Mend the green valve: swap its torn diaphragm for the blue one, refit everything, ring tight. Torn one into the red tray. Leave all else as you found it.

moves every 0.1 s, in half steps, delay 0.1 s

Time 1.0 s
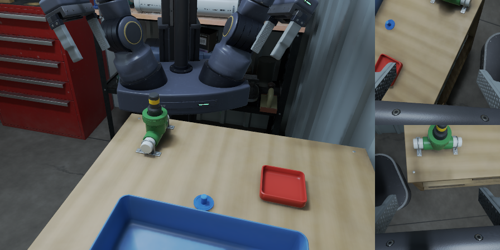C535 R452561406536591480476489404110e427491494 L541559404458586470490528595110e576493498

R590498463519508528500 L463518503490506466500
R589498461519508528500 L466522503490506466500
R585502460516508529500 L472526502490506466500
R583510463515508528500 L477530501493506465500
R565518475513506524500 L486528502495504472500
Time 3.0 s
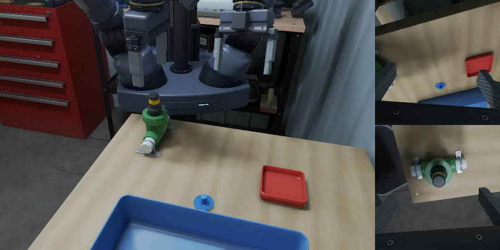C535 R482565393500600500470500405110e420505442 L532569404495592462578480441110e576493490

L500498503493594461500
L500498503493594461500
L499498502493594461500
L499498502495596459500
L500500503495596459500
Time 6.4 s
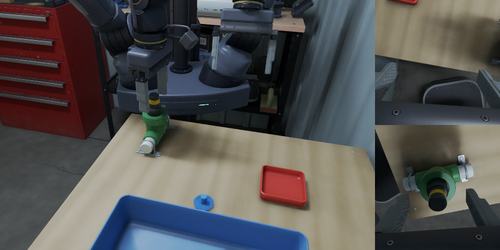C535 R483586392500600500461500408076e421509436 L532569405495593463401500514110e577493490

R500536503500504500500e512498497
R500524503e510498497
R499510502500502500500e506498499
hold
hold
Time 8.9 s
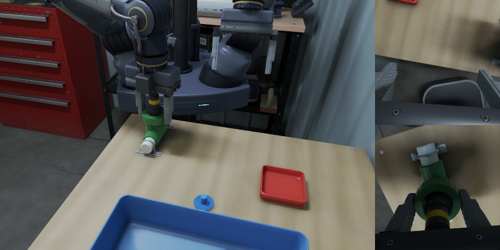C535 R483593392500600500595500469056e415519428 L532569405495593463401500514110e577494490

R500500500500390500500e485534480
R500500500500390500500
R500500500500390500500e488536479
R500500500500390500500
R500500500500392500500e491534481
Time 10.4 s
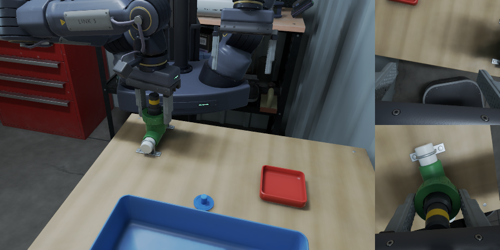C535 R483593392500600500406500535056e409545415 L532568405495593463401500514110e577493490

R500500503500390500500e499498502
R499500502500390500500
R499500502500392500500
R499500502500390500500
R499500502500414500500e503524490
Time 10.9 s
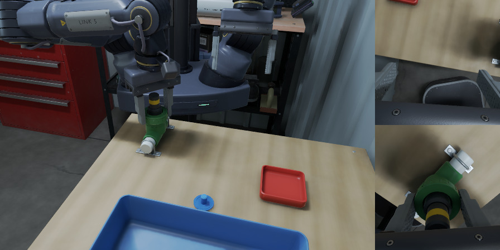C535 R483593392500600500422500437056e409545415 L532568405495593463401500514110e577494490

R500500503500444500500e502534487
R500500503500462500500e510566475
R500500503500476500500e531618460
Re529602469
hold
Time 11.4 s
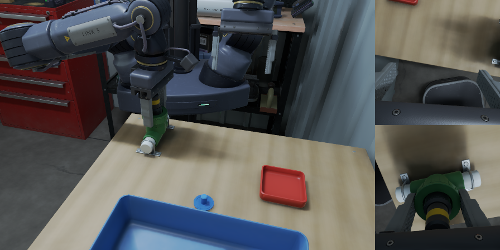C535 R483593392500600500466500406056e413566408 L532569405495593463401500514110e577494490

hold
hold
R499500502500500500514
hold
hold
hold
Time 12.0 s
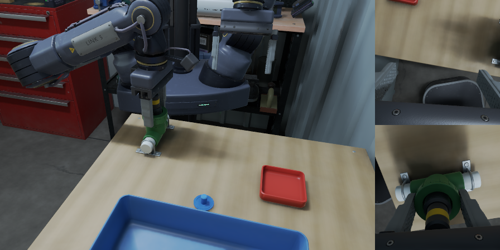C535 R482593392500600500466500406067e414567407 L532568405495593463401500514110e577494490

hold
hold
R500498503500512500500e495484504
R500498503500536500500e482448514
R500498503500562500500e476410527
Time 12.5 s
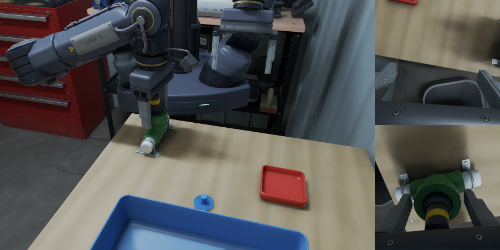C535 R483593392500600500455500411070e412562409 L532568405495593463401500514110e577493490

R500498503498586499500e477398535
R502498501498600499500e488402538
R500498500501604498500
R500496500501604498500
R499498502500604500500
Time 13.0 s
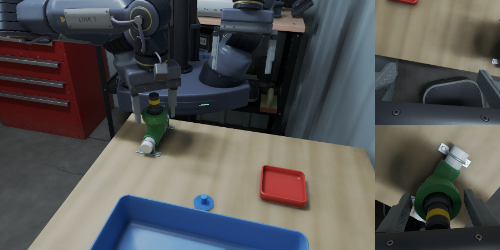C535 R483593392500600501404500471070e409542416 L532568405495593463401500514110e577494490

R500498503500604500500
R500498503498604499500e504470515
R499498502500602500500
R499498502500604500500
R502498501500606500500e510470514
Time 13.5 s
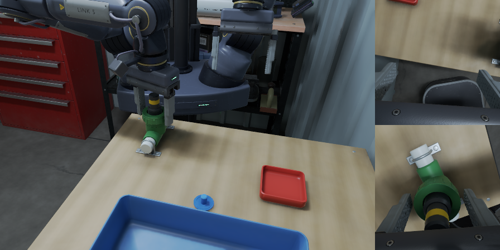C535 R482593392500600500423500564070e410533421 L532568405495593463401500514110e577494490

R500500503500602500500
R499500502500604500500e510472514
R499498502500602500500
R500498503500604500500
R500498503500604500500e514474515
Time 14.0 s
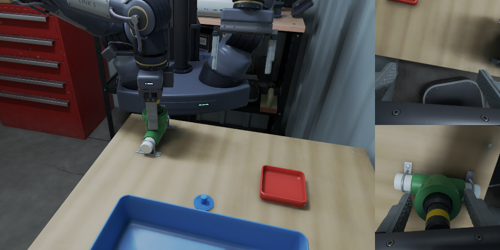C535 R482593392500600500510500600070e412524425 L532568405495593463401500514110e577493490

R499498502500606500500
R500498500500606500500
R502498501500604500500e515476513
R500498503498602499500
R499498502500592500500
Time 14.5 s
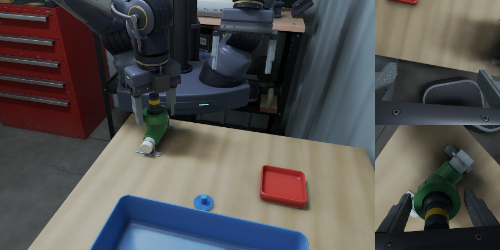C535 R483593392500600500589500546070e417516430 L532568405495593463401500514110e577493490

R500498503500570500500e510490507
R499500502500546500500
R499500502
hold
hold
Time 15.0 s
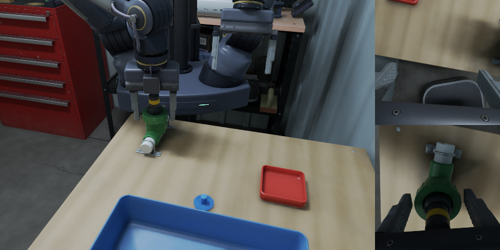C535 R482593392500600500600500502070e419513432 L532568405495593463401500514110e577494490

R500498503500500500460
R500498503500500500460
R499498502498500499460
hold
R500500503500500500460
R500500503500500500490
R500500503500496500490
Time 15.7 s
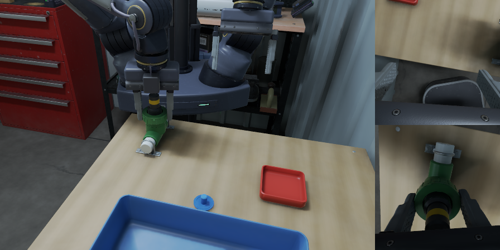C535 R483593392500600499600500502056e419513432 L532568405495593463401500514110e577494490

R499500502500476500490
R499500502500452500500
R500500503500428500500
R500500503500408500500e486524482
R500500503499402502500
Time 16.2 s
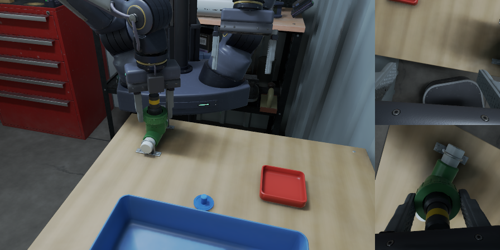C535 R483593392500600499593500536056e417514431 L532568405495593463401500514110e577494490

R500500503499398502500e485528480
R500500503499398502500
R500500503499400502500
R500500503499400502500e488532482
R500500503499398502500
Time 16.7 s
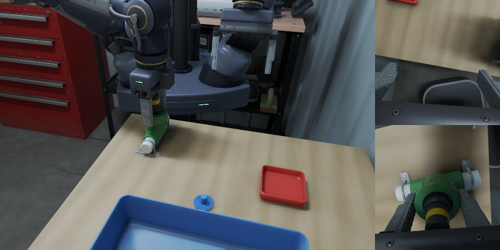C535 R483593392501600500526500596056e413521427 L532569405495593463401500514110e577493490

R500500503499396502500
R500500503499398502500e490532480
R500500503499398502500
R500500503498400499500
R500500503498400499500e492534484
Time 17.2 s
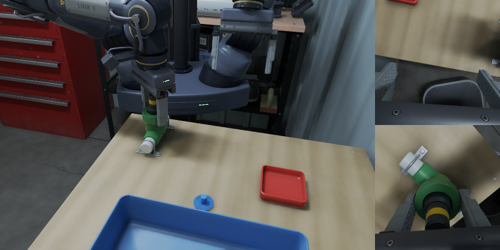C535 R483592392500600500436500577056e410530422 L532568405495593463401500514110e577493490

R500500503498400499500
R500500503498398499500e494534484
R500500503498400499500
R500500503500398500500e496534485
R500500503500398500500
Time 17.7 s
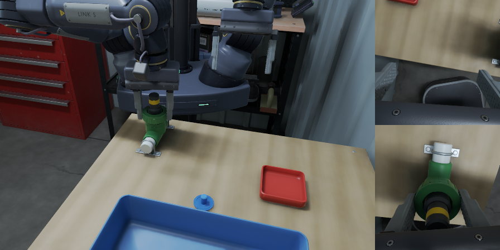C535 R483592392500600500400500493056e409538418 L532568405495593463401500514110e577493490

R500500503500400500500e498532486
R500500503500402500500
R500500503500418500500
R500500503500444500500e500520493
R500500503500470500500
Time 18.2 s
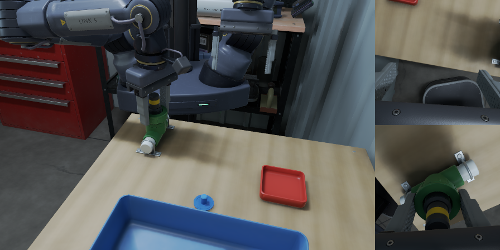C535 R483592392500600500447500415056e409546414 L532569405495593463401500514110e577493490

R500500503500490500500
hold
hold
R500500503500500500514
hold
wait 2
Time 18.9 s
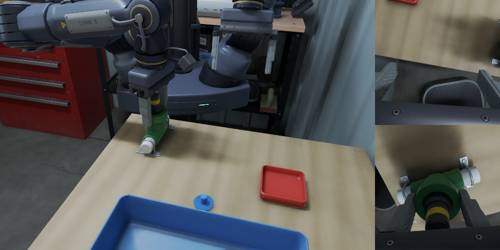C535 R483592392500600500455500411056e409547414 L532568405495593463401500514110e577493490

hold
hold
R499498502500504500500
R499498502500524500500
R499498502500548500500
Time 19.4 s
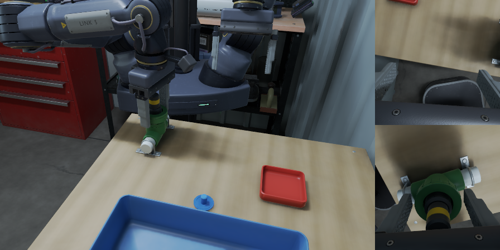C535 R483592392500600500454500411070e409547414 L532568405495593463401500514110e577494490

R502498501498576499500e500482507
R502498501498594499500
R500500503500602500500
R499498502500602500500e501474513
R499498502500604500500
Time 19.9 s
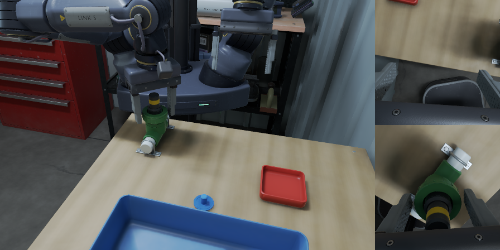C535 R483592392500600500404500472070e409539417 L532568405495593463401500514110e577494490

R499498502500604500500
R500498503500604500500e503470512
R502498501498602499500
R500498500498602499500e505474513
R499498502500604500500
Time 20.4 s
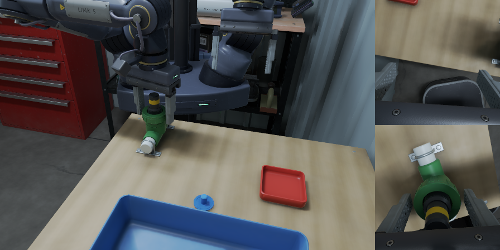C535 R483592392500600500418500557070e410532421 L532568405495593463401500514110e577493490

R500500503501602498500
R500498503500604500500e511470515
R499498502500602500500
R500498500500602500500
R500498503500604500500e514474515
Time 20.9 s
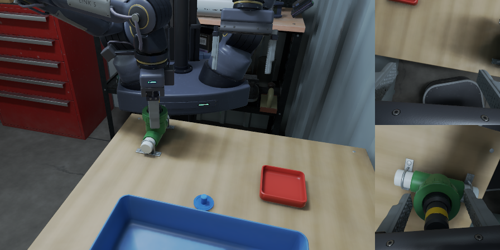C535 R482592392500600500501500600070e412524425 L532568405495593463401500514110e577493490

R500498503500604500500
R499500502500604500500
R499498502498602499500e514476515
R500498503498604499500
R500498503500602500500
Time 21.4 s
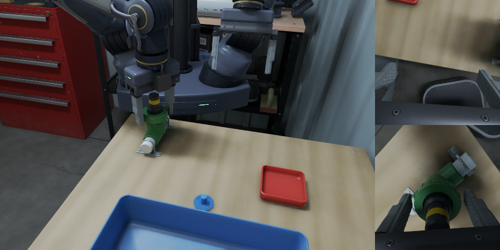C535 R482592392500600500583501556070e416516430 L532568405495593463401500514110e577493490

R500498503501582498500
R500498500500558500500e505492506
R499500502500532500500
hold
hold
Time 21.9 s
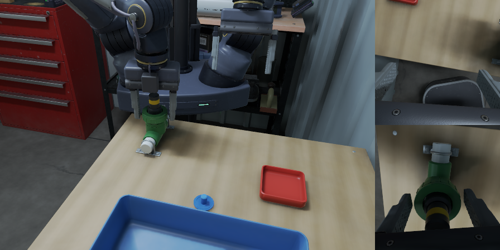C535 R482592392500600500600500493070e419512433 L532569405495593463401500514110e577494490

hold
R502498501500498500460
R502498501500500500460
R499498502500500500460
R499498502
R500498503498500499460
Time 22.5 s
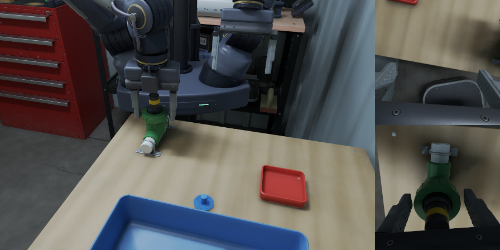C535 R483592392500600500600500492067e419512433 L532568405495593463401500514110e577493490

R499500502498500499460
R499500502500500500490
R499500502500500500490
R499500502500486500490
R499498502500464500500
R500498503500438500500
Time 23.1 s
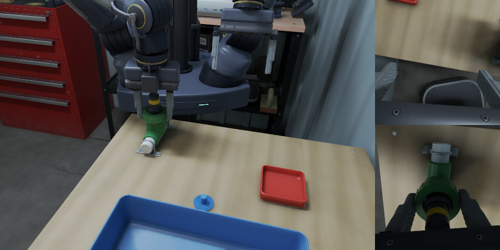C535 R483592392500600500600500497056e419512433 L532568405495593463401500514110e577493490

R500498503500416500500e484522484
R500498503500400500500
R500498503500396500500
R500498503500398500500e484528481
R500498503500396500500
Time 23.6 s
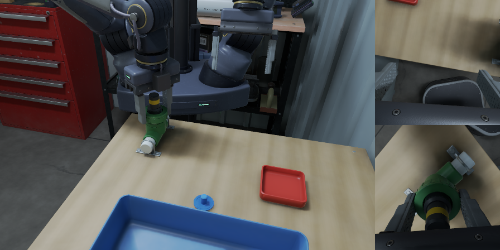C535 R483592392500600500566500575056e415519428 L532568405495593463401500514110e577493490

R500498503500394500500
R500498503499398502500e487532481
R500498503499398502500
R500498503500398500500
R500498503500398500500e490532483
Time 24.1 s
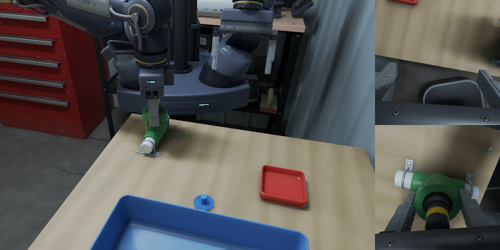C535 R483592392500600500484500599056e412525424 L532569405495593463401500514110e577493490

R500498503500396500500
R500498503500398500500e493534483
R500498503500398500500
R500498503500396500500e496534482
R500498503498394499500
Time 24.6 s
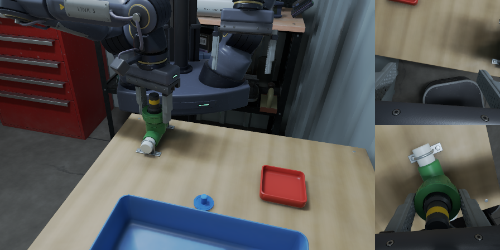C535 R483592392500600500409500542056e410534420 L532568405495593463401500514110e577494490

R500498503500398500500e496532485
R500498503500398500500
R500498503500398500500e498530486
R500498503500396500500
R500498503500408500500e501528488
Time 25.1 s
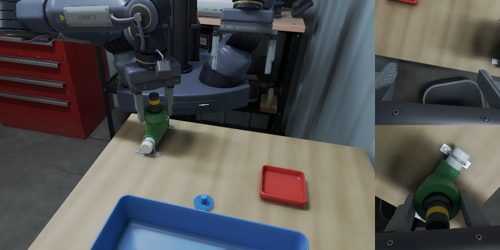C535 R483592392500600500414500448056e409542416 L532568405495593463401500514110e577493490

R500498503500428500500
R500500503500454500500
R500500503500480500500
hold
hold
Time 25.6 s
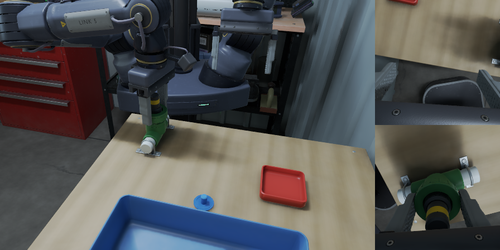C535 R483592392500600500456500410056e409546414 L532568405495593463401500514110e577494490

R500500503500500500514
hold
hold
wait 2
R499498502
R499498502500504500500
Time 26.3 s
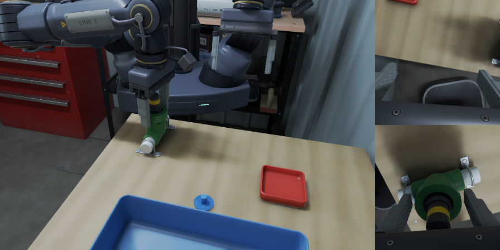C535 R483592392500600500456500410070e409546414 L532569405495593463401500514110e577494490

R499498502500524500500
R502498501498548499500e499490504
R502498501498574499500
R499498502500594500500e500476510
R499498502500602500500
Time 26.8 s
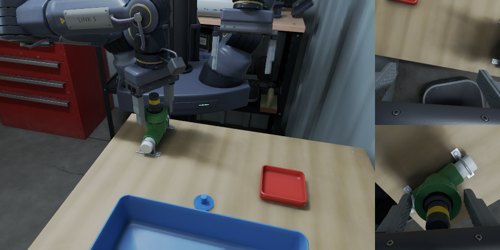C535 R483592392500600500422500438070e409544415 L532568405495593463401500514110e577494490

R500500503500602500500e502474511
R500498503500602500500
R499498502500604500500e502470514
R499498502500604500500
R502498501500604500500e505472513
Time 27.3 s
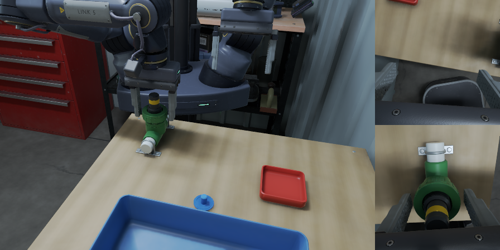C535 R482592392500600500405500530070e409536419 L532568405495593463401500514110e577494490

R502498501498602499500
R499500502500604500500
R499498502500602500500e507472515
R502498501500602500500
R500498503500600500500
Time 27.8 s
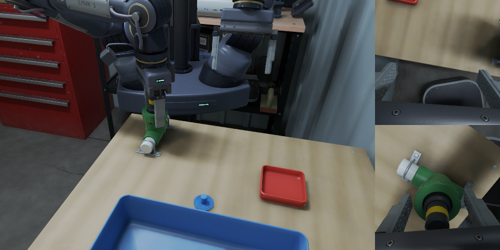C535 R483592392500600500472500596070e411527423 L532568405495593463401500514110e577493490

R500498503498602499500e510472517
R500498503498604499500
R499500502501602498500
R499498502501602498500e514476515
R499498502500604500500
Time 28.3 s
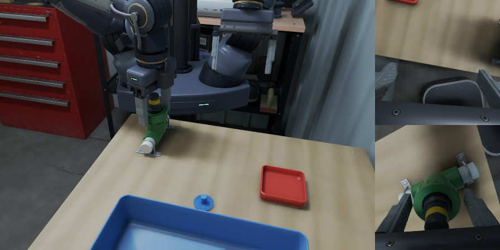C535 R482592392500600500571500571070e415517429 L532569405495593463401500514110e577493490

R500498503500602500500e515478513
R502498501500600500500
R499500502500580500500
R499498502500558500500
R499498502500530500500
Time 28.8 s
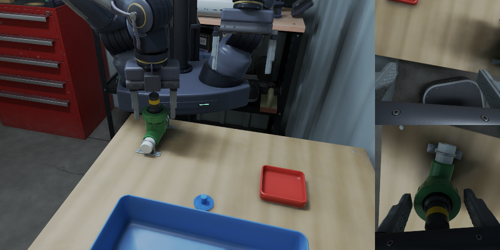C535 R482592392500600500600500498070e419512433 L532569405495593463401500514110e577493489

R502498501498510499500
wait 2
R499498502500500500460
R499498502500500500460
R499498502500500500460
hold
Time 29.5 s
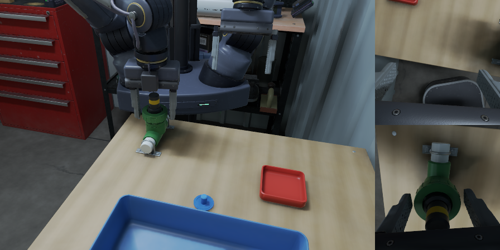C535 R483592392500600500600500493070e419511433 L532568405495593463401500514110e577493490

R500500503500500500460
R500500503500500500490
R500500503500496500490
R500500503500476500490e493512493
R500498503500450500500
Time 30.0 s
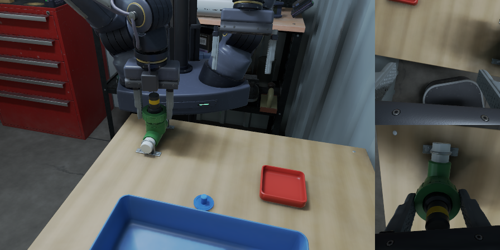C535 R483592392500600500600500500056e419512433 L532569405495593463401500514110e577493490

R500498503500424500500
R500498503500406500500e486524482
R500498503500398500500
R500498503500396500500
R500496503499396502500e485528480
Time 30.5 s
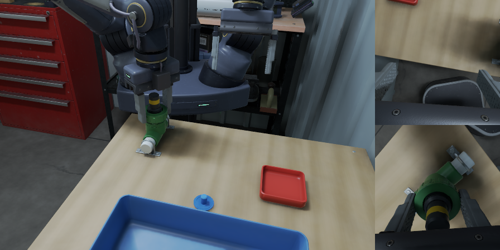C535 R483592392500600500573500568056e416517430 L532568405495593463401500514110e577494490

R500496503499394502500
R500496503499396502500
R500496503499396502500e488530482
R500496503499398502500
R500496503499396502500e490532483
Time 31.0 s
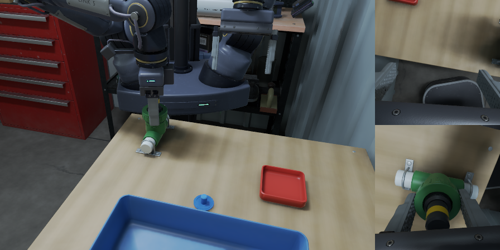C535 R483591392500600500484500599056e412524425 L532569405495593463401500514110e577493490

R500494503500396500500
R500494503498396499500e492532484
R500494503498396499500
R500494503498396499500e494532484
R500494503498396499500
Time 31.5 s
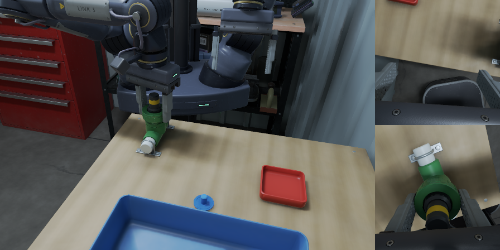C535 R483591392500600500409500541056e410533420 L532568405495593463401500514110e577494490

R500494503500398500500e496530485
R500492503500398500500
R500492503500398500500e498530486
R500492503500396500500e499534484
R500492503500400500500e502528487
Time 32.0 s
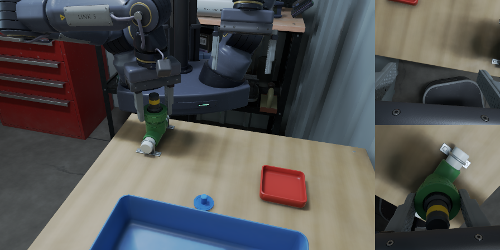C535 R483591392500600500420500440056e409543415 L532568405495593463401500514110e577493490

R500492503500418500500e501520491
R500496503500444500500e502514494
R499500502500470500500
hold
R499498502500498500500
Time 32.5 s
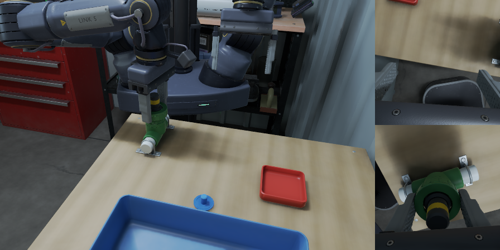C535 R482590392500600500455500411056e409546414 L532569405495593463401500514110e577494490

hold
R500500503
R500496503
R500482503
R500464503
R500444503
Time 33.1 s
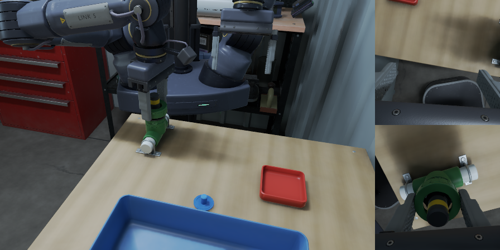C535 R482588392500600500455500411056e409546414 L532569405495593463401500514110e577494490

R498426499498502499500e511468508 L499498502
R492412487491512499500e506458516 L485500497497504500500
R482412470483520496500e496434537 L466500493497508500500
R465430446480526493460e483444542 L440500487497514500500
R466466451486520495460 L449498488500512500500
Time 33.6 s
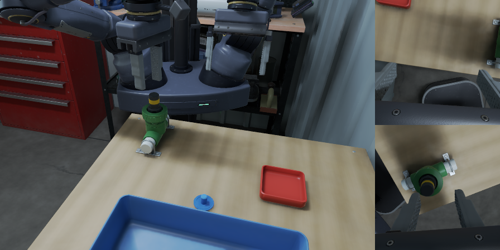C535 R480567387502600491446494416046e410534419 L526569403493592462402500518110e577493487

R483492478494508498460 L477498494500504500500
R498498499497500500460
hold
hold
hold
